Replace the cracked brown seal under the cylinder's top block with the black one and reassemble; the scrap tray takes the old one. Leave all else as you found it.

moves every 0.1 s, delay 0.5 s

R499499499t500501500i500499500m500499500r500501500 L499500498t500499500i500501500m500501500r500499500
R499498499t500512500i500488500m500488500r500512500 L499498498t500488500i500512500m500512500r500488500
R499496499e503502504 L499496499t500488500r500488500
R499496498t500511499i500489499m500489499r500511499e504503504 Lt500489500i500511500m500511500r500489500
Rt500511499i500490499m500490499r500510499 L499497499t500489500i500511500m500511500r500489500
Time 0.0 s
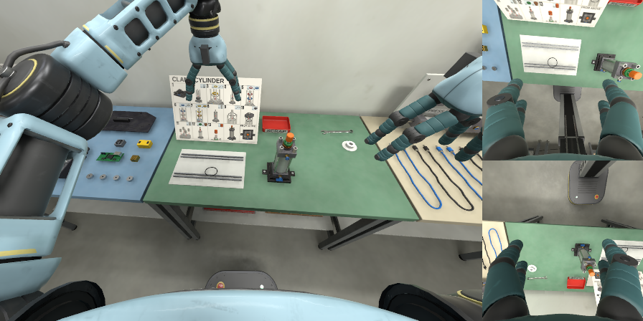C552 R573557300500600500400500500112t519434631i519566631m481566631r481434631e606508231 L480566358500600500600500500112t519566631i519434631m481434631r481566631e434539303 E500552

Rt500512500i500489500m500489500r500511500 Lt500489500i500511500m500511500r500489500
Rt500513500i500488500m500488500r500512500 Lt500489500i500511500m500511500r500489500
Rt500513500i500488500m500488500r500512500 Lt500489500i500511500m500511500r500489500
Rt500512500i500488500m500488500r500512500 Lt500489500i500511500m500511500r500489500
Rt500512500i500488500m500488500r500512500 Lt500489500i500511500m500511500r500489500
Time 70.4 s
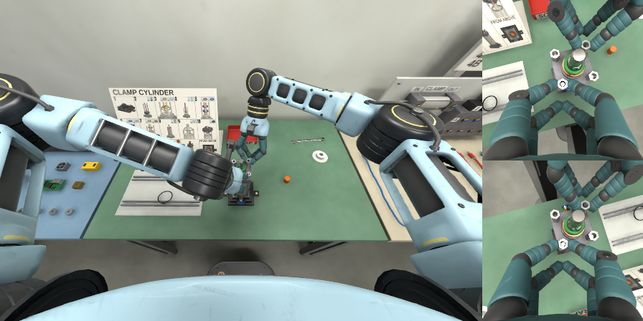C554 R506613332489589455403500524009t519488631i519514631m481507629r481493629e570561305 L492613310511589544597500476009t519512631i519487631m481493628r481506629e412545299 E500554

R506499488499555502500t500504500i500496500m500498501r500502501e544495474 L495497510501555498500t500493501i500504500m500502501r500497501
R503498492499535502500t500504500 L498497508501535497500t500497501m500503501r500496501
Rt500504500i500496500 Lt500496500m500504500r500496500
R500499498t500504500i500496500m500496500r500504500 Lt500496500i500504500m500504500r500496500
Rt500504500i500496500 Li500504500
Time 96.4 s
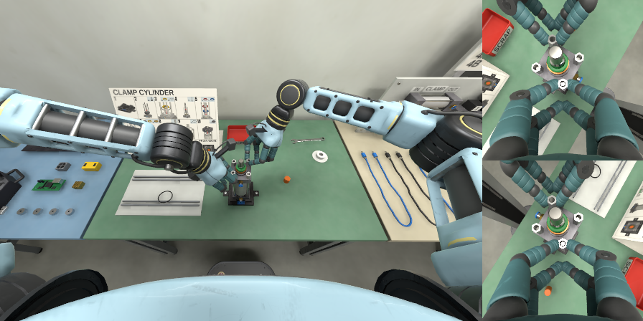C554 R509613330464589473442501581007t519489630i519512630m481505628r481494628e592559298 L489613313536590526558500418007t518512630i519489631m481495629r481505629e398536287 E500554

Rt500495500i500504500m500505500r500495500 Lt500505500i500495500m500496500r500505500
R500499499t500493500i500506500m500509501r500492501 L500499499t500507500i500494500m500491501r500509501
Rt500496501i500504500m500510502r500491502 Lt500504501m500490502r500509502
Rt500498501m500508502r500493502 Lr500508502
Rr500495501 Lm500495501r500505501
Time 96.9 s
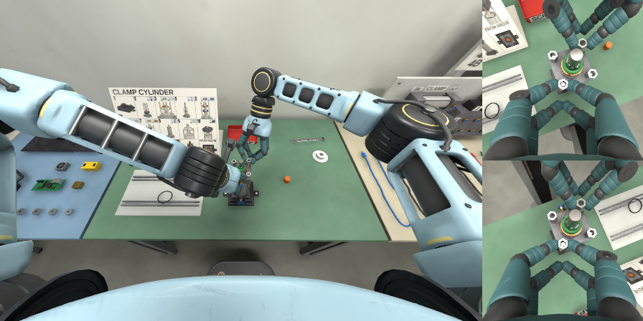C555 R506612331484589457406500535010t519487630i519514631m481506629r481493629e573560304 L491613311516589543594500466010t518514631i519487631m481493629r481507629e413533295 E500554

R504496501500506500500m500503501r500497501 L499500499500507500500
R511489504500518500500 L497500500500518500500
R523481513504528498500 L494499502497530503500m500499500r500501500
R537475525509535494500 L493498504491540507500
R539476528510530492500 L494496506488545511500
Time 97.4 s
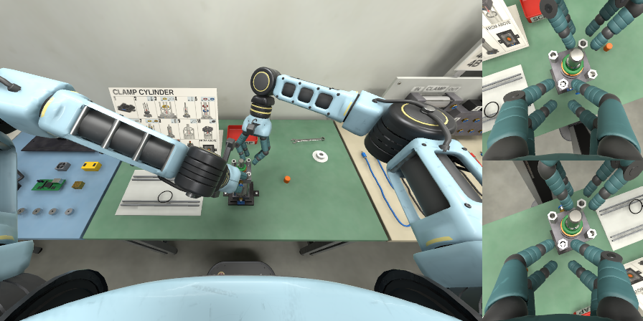C554 R506612332484589457406500535022t519481631i519519631m481517630r481483630e573559305 L491613311515589543594500466023t518520631i519481631m481483631r481517631e413533296 E500554

R527484519507520494500 L496494508486548514500
R513492509 L498494509487549517500
L499495508489550519500
L500496506492542516500t500494500i500505500m500504500r500495500
L501497502496527510500
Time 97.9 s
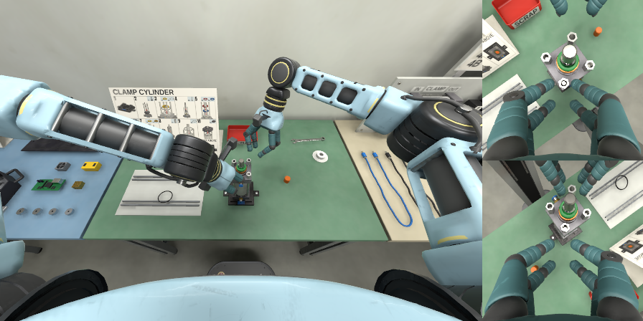C554 R514606338476592469421500562022t519481631i519519631m481519631r481481631e582557302 L489613312524592531577502436023t518520631i519480631m481481631r481519631e407533292 E500554

L500498500t500494500i500505500m500504500r500495500
Lt500496499i500505500m500504500r500495500
L499499499t500499499i500504500m500504500r500496500
R499500499 Lt500495498i500506498m500505498r500495498
Lt500489495i500514493m500513494r500487493
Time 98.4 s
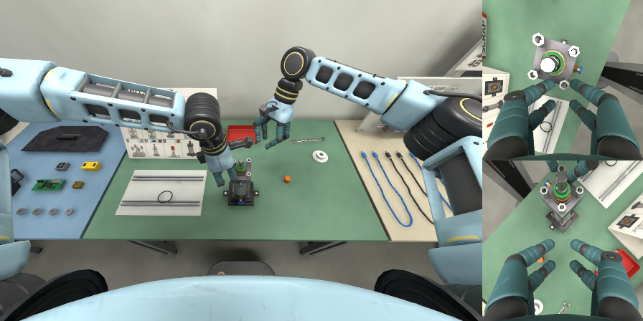C555 R519604341476594476430500571022t519481631i519519631m481519631r481481631e586554300 L488611315511599503522500402018t518517632i519482631m481482631r481517631e410533294 E500554

Lt500483492i500522488m500520489r500479488
L500499497500490500500t500483492i500523488m500518490r500481490
L501499495500473500500t500483492e505491499
L502499492500457500500r500485492e508487498
Re499497501 L504499491500449500500e511485498
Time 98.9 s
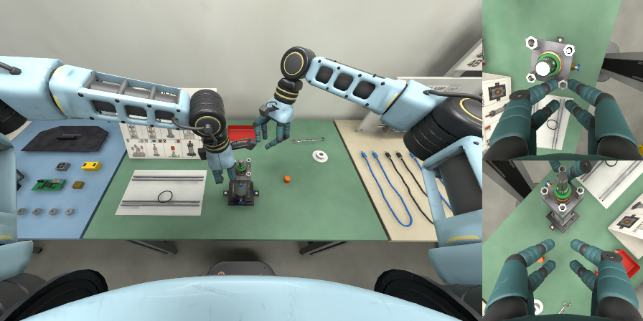C554 R519604342476594476430500571022t519481631i519519631m481519631r481481631e586554300 L488611315509600501515500401009t518513631i519487631m481489630r481510630e412534295 E500554

L504498492500454500500
L503496495500468500500
L501493497500483500500
L500489498500493500500
L500489498
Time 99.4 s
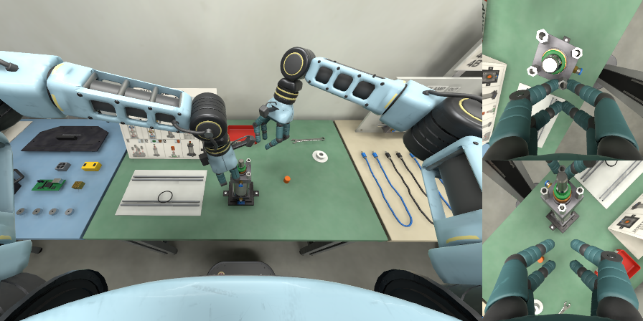C554 R519604342476594476430500571022t519481631i519519631m481519631r481481631e586554300 L488611313508600504545500411007t518512630i519489630m481494627r481505627e413531295 E500554

hold
hold
hold
hold
hold
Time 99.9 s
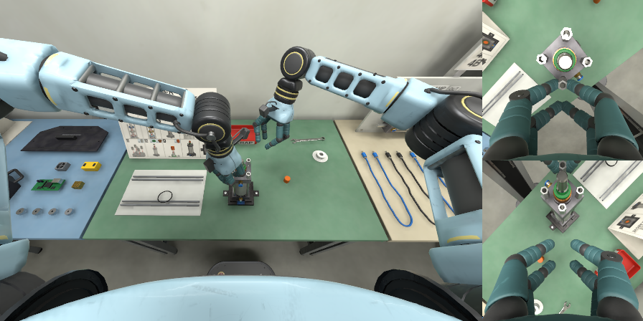C554 R519604341476594476430500571022t519481631i519519631m481519631r481481631e586553300 L489608312506600507574500433007t518511630i519488630m481494627r481505627e416527294 E500554

L475498494500492500500
R499500497501501500500 L452500489500484500500
R493501489503510496500 L439512486500478500500
R485502480506521492500 L442529486500476500500e459512478
R481503474507529489500 L460549490500476500500e480517494
R481504472508532488500 L479564494500477501500e498529512
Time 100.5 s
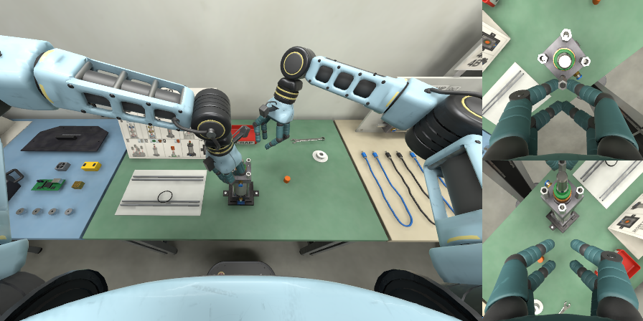C554 R519604342476594476430500571022t519481631i519519631m481519631r481481631e586553300 L489607312506600506574500433007t518511630i519488630m481494627r481505627e415527294 E500554

R481505472506533487500 L493573497500483501500e506545522
R482506474505531487500 L499576498t500484493i500523487e508556523
R486508481503523491500 L500577498e506562518
R492511488 L499574497e506560513
R498511494 L499556497
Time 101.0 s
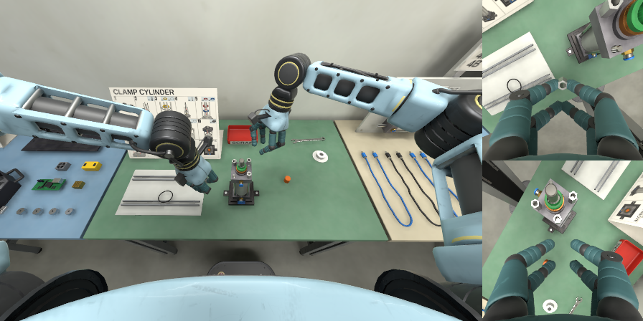C554 R516605337479597485444501583022t519481631i519519631m481519631r481481631e589551299 L470615308505600508590499456007t518511630i519488630m481494627r481505627e400530286 E500554

R501510497 L500534497
R501506498500503500500 L501518498
R501502498500505500500t500505500i500496500m500495500r500505500 L501510498t500488495i500518491m500512494r500489494e499512499
R500500498500505500500 L500506499t500496498i500506497m500504498r500496498
Rt500505500i500496500m500495500r500505500 L500503499t500501500i500499500m500499500r500501500
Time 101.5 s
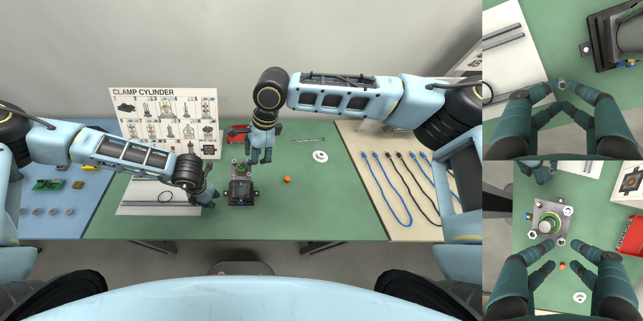C554 R509608328492600498479500598022t519481631i519519631m481519631r481481631e585547300 L468648308502600508595500470007t518511630i519488630m481494627r481505627e403551294 E500554

Rt500504500i500496500m500495500r500505500 Lt500503500i500497500m500497500r500503500
Ri500496500 Lt500505500i500496500m500495500r500505500
Rt500501500i500500501m500499500r500501500 Lt500506500i500495500m500493502r500509502
Rt500506497i500494497m500493497r500507497 Lm500492502r500509502
Rt500511495i500485493m500485493r500515493 Lm500493502r500508502
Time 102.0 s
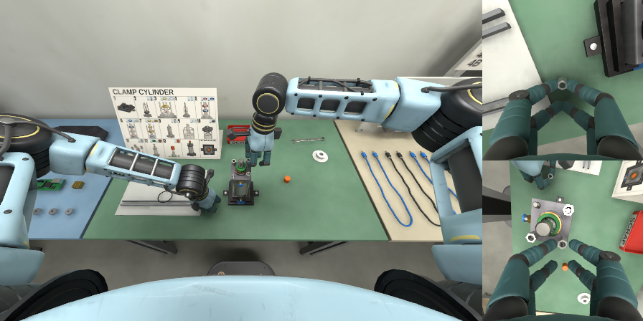C554 R509610328492600498484500599015t519485631i519516631m481515631r481485631e585548301 L468655307503600508595500469008t518512630i519487631m481493628r481505628e403559294 E500554

R500500500500497500500t500514493i500480490m500481490r500518490 L500498499t500501501m500495502r500506502
R499499502500482500500t499514493r500515491 L500489499
R498499505500465500500t499514493i500480490m500485491r500515491 L500480499m500498501
R497499507500453500500t500515493i500479489m500484491r500516491e491503504 L500481499
R496499507500450501500e488502505
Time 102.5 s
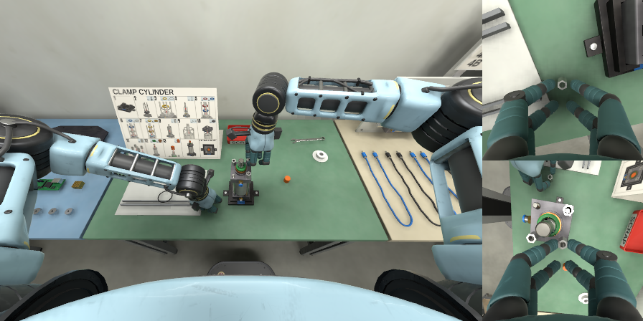C554 R509610328492600498485501599009t519488631i519513630m481509630r481491630e585548301 L468655308503600509595500469021t518519630i519481631m481485629r481515629e403559294 E500554

R496497505500461501500i500478489
R498494503501476500500
R499491500501489500500
R500489499
R500491498
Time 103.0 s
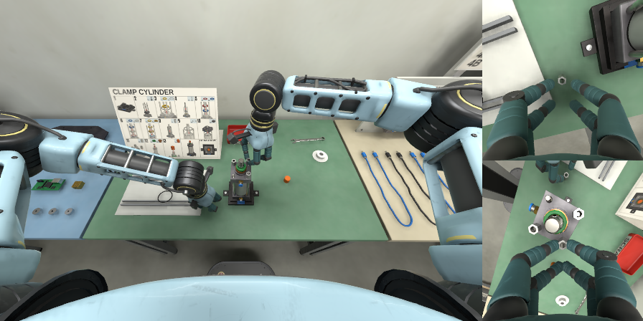C554 R509610330493600495449501586007t519489630i519512630m481505628r481495628e583549302 L468650308503600509595500469022t518520631i519481631m481481631r481519631e401557294 E500554

hold
hold
hold
hold
R525498504500492500500 L500476499501506500500t500499500i500501500m500501500r500499500
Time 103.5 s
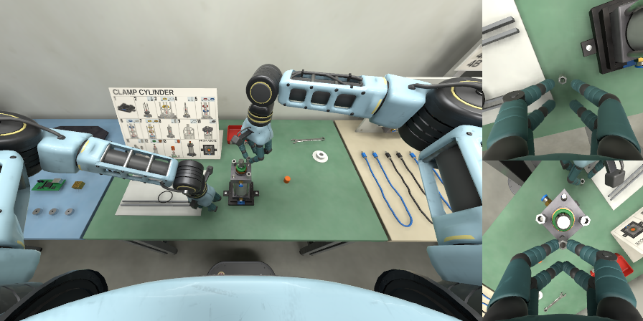C554 R508608331494600494426500568007t519489630i519512630m481505628r481495628e581548302 L468650307503600509595500469022t518520631i519481631m481481631r481519631e401556293 E500554

R548500510500484500500 L500453500502512499500
R560513512500478500500 L499436503503517499500
R556530510500476500500 L498431506503518499500
R539550507500476500500 L495431511503519499500
R520565503500477499500e503525499 L492431516502519498500e483471476
R507573501500483499500e494528503 L490432519502519498500
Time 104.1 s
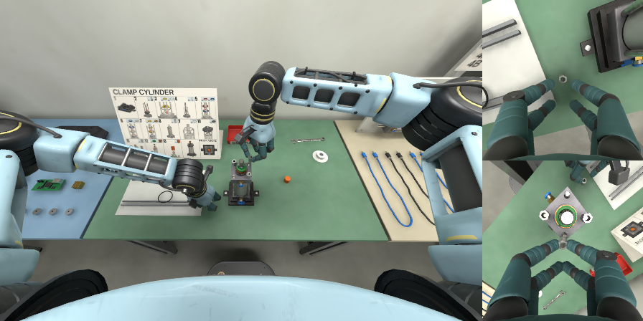C555 R512607332495600493423500564007t519489630i519512630m481505628r481495628e582548302 L468647307503600509594500466022t518519631i519481631m481481631r481519631e401556293 E500554

R501576499e490529504 L490432520502519498500
R500576498e487533504 L490432520503519498500
R501573498e486533503 L491431519503519498500
R501555498e488525502 L491431519502519498500
R501534498 L491434518502518498500
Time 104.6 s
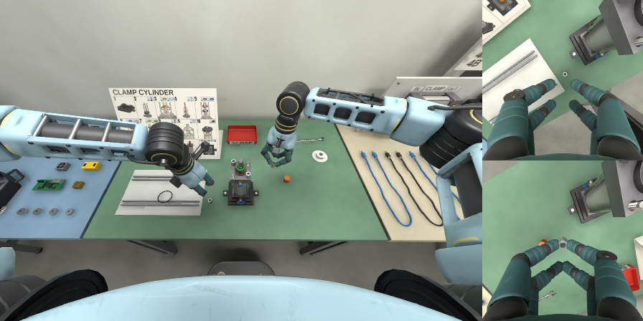C554 R528624336497600491407500536007t519489630i519512630m481505628r481495628e593555297 L466619312508599512582500443020t518519631i519482631m481482631r481518631e392543284 E500554

R499518499 L494453513501513498500
R500510499t500511495i500483492m500487493r500512493 L497474506
R500506499t500504499i500494498m500496498r500504498 L499490502
Rt500499500i500501500m500501500r500499500
Rt500497500i500503500m500503500r500497500
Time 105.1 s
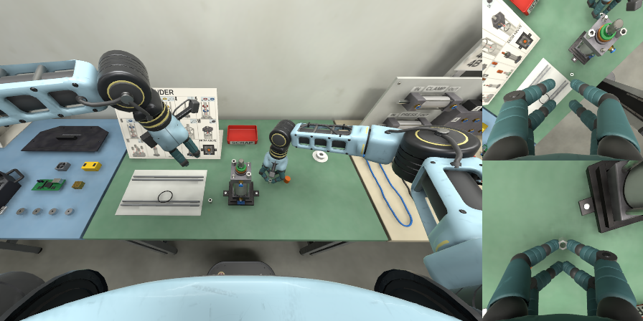C554 R529652336498600491405501531007t519489630i519512630m481505628r481495628e588568299 L462591320515598513565500424020t518519631i519482631m481482631r481518631e387535276 E500554

Rt500495500i500505500m500505500r500495500
Rt500494500i500506500m500509501r500492501
Ri500504500m500509502r500491502
Rm500508502r500493502
R500498499i500500501r500495502
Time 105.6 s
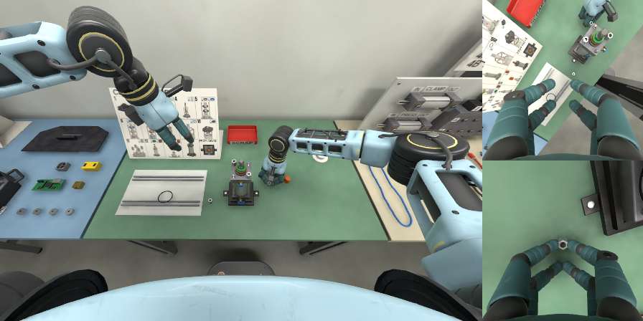C554 R529656336498600491405500531010t519487631i519514630m481507629r481493628e587570298 L460582323517598512558500418020t518519631i519482631m481482631r481518631e387533274 E500554

R500489499m500503501r500497501
R500476499500501500500t500499501i500501501
R500458499499507501500t500503499i500495498m500494498r500506498
R501444498498513501500t499500500i500499499m500500501r500500501
R502434496497518501500t500505498i500491497m500493498r500507498e516472495
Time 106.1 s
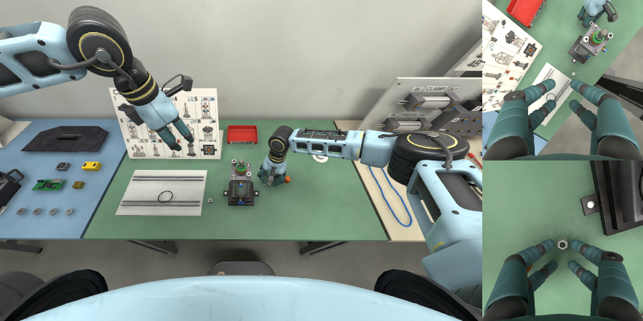C554 R529656336498600491405500531022t519481631i519519630m481517630r481483630e587570299 L460582323517598512558500418020t518519631i519482631m481482631r481518631e387533274 E500554

R504431493497520501500t500500501i500501501m500502501r500497501e517471493
R507430489496521502500t500499501e519471491
R508431486496521502500r500496501e520472487
R510432484496522502500
R510432483496522502500
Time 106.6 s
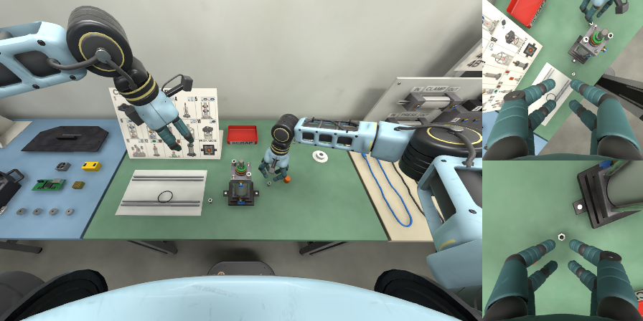C554 R529642335496600491408500539019t519482630i519517630m481516630r481484630e590566298 L460582323517598512558500418020t518519631i519482631m481482631r481518631e387533274 E500554

R510431483496521502500m500501500
R510431483496521502500
R511431482497521503500e514476483
R510435483497520503500
R507454487498515502500
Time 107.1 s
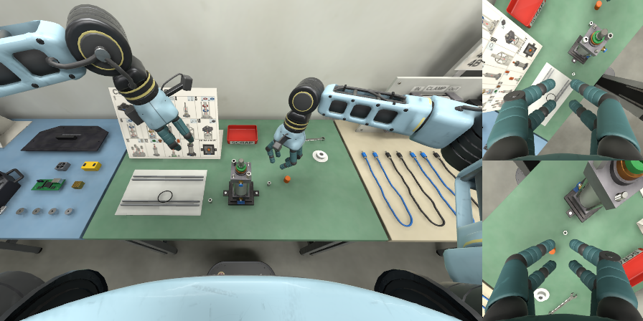C554 R532613331490599489424499565020t519482631i519518631m481518631r481482631e599553293 L460582323517598512558500418020t518519631i519482631m481482631r481518631e387533274 E500554

R504475492
hold
hold
hold
R500499499
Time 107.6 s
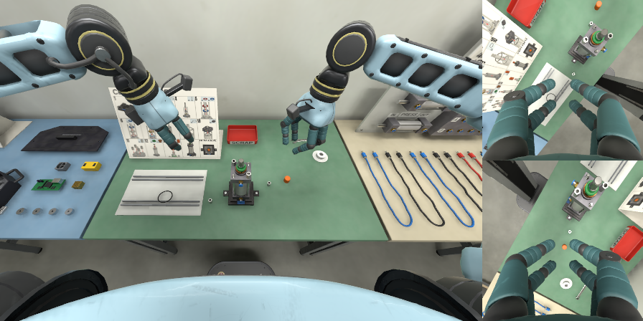C554 R536586325483598490446499584020t519482631i519518631m481518631r481482631e606544286 L460582323517598512558500418020t518519631i519482631m481482631r481518631e387533274 E500554

R500499499
R500502503502502500500
R500508509505506501500
R501514518509512502500
R502519527514517504500
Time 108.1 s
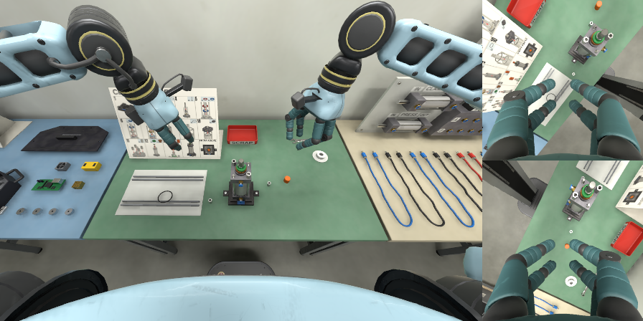C554 R536582324482598490450500587020t519482631i519518631m481518631r481482631e607542284 L460582323517598512558500418020t518519631i519482631m481482631r481518631e387533274 E500554

R503523535519521506500
R504524542524524509500
R504522546529524512500e515512484
R501515547533521516500e517513481
R495504544538513520500e517513479
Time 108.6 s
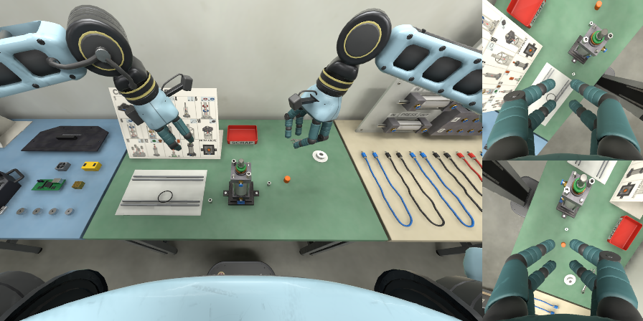C554 R536585328480598497458494590020t519482631i519518631m481518631r481482631e607543284 L460582323517598512558500418020t518519631i519482631m481482631r481518631e387533274 E500554

R487489538543501521500e516515479
R476469528550485517500e514514480
R462447513560468508500e511512483
R449427494573453494500e508509487
R439413470589442477500
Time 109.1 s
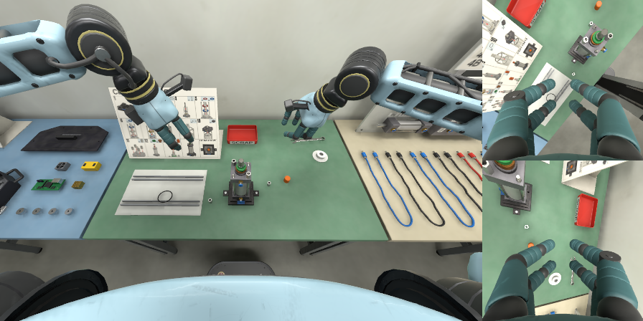C554 R537594347472588539491457590020t519482631i519518631m481518631r481482631e612548279 L460582323517598512558500418020t518519631i519482631m481482631r481518631e387533274 E500554

R436413445604439462500
R439426425615441454500
R448448414621447453500e499502503
R461474410622451455500e497500505
R474499414621452460500e496500507
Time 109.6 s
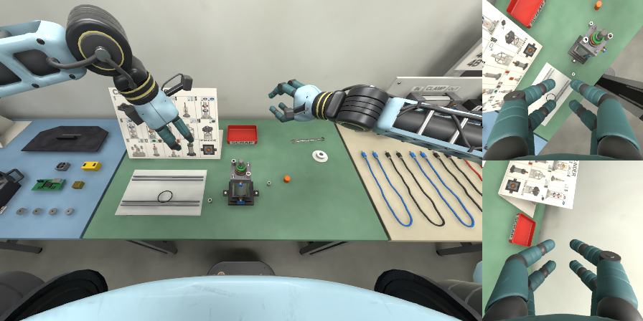C554 R523575357439533572479406526020t519481631i519518631m481518631r481482631e617552272 L460582323517598512558500418020t518519631i519482631m481482631r481518631e387533274 E500554

R489521423617452463500
R502538438611451466500
R515549456603450467500
R526552475594450468500
R534550491583452468500
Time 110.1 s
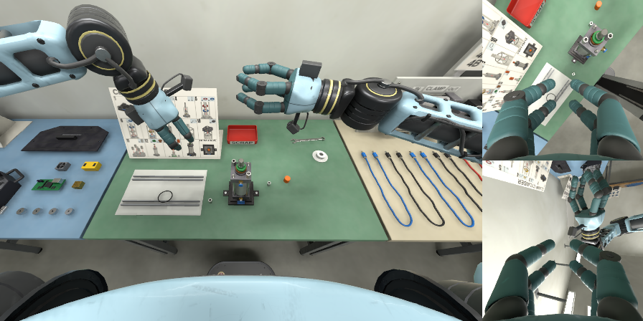C554 R500550326402501522478511403020t519481631i519518631m481518631r481482631e618552272 L460582323517598512558500418020t518519631i519482631m481482631r481518631e387533275 E500554

R539544504572454468500
R541536513562458468500
R540527518552463469500e495498507
R537519520542469472500
R532512519533474475500
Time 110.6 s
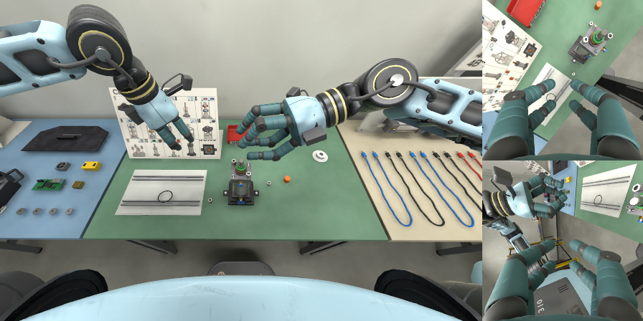C554 R504567304413547486545588514020t519481631i519518631m481518631r481482631e617552273 L460582323517598512558500418020t518519631i519482631m481482631r481518631e387533275 E500554

R526507516525480480500
R519503512517486485500
R511501507510492491500
hold
R502500500
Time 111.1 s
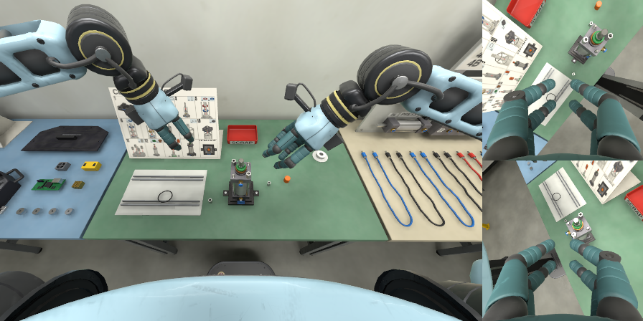C554 R520581310446584501539524589020t519481631i519518631m481518631r481482631e616551274 L460582323517598512558500418020t518519631i519482631m481482631r481518631e387533275 E500554

hold
hold
hold
hold
L502500498500500499500
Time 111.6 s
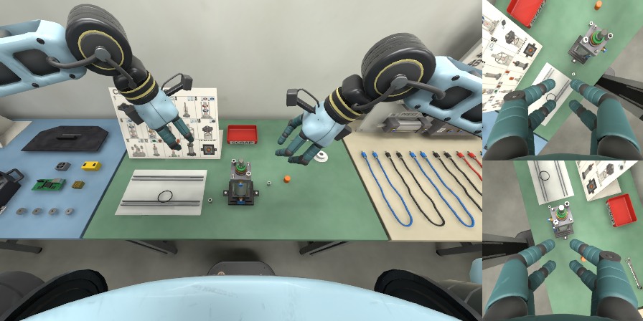C554 R527582315459590511526501597020t519481631i519518631m481518631r481482631e616550275 L460582323517598512558500418020t518519631i519482631m481482631r481518631e387533275 E500554

L508500495497499495500
L517500490494496489500
L528499484489493483500
L538496479484489476500
L548489475478485470500e498510503
L555480473471480464500e496513502
L559468475463475459500e496515502
L558455481455470455500
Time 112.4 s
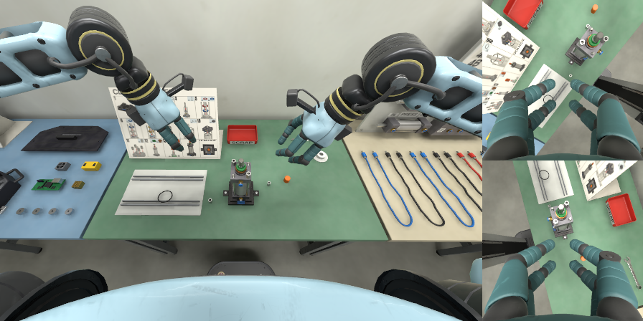C554 R527582315459591511526500597020t519481631i519518631m481518631r481482631e616550275 L463582322522597510559495419020t518519631i519482631m481482631r481518631e387534275 E500554

L553442493447465453500
L542433509438460452500
L528430529428457453500
L510437548420456454500e494525496
L493452561414459457500e494525495
